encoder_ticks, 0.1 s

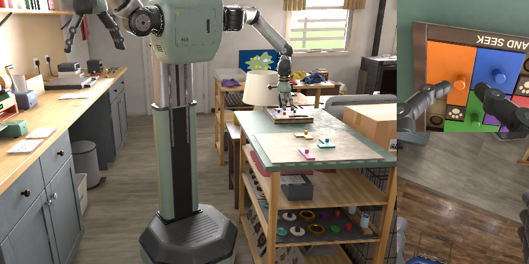R joints -6 139 1 98 -73 47 19, 428 -506 1295, 0 0 -100, 0 100 0, 126, tips 0 -75 145, 23 74 147, 0 74 147, -23 74 147. L joints 82 130 -125 109 -48 -7 41, 67 604 867, 2 0 -100, -91 41 -2, 25, tips 0 22 145, 23 -101 130, 0 -21 146, -23 -99 132. Torso joints 839. Base. Camera 1422 -738 1365, -82 47 -33, 50 86 -2
1976,3635,2062,3162,1218,2587,2263,126,0,-75,145,23,74,147,0,74,147,-23,74,147,2979,3522,624,3292,1502,1967,2512,25,0,22,145,23,-101,130,0,-21,146,-23,-99,132,839,0,0,2048

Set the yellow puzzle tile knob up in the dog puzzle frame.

1976,3636,2062,3161,1218,2588,2262,126,0,-75,145,23,74,147,0,74,147,-23,74,147,2984,3437,640,3328,1481,1937,2478,26,0,22,145,23,-103,129,0,-21,146,-23,-103,128,839,0,0,2048
